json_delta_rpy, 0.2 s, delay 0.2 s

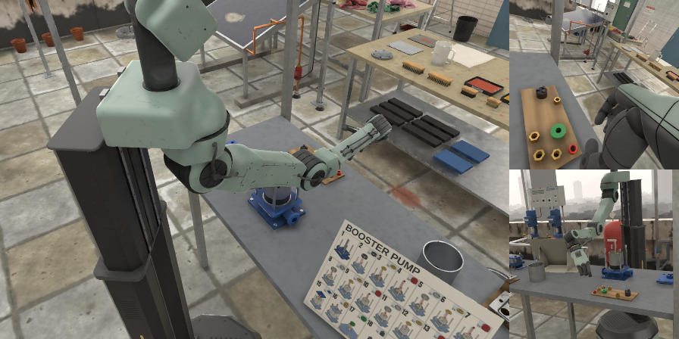R 545 593 122, -26 3 -96, 24 97 -4, 16, tips 22 31 129, 23 82 131, 8 52 89, -13 49 79. Base. Camera 238 -606 1049, -5 76 -65, 100 6 0

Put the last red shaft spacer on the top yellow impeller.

{"arm": {"position": {"x": 0.0, "y": 0.1, "z": -17.9}}}
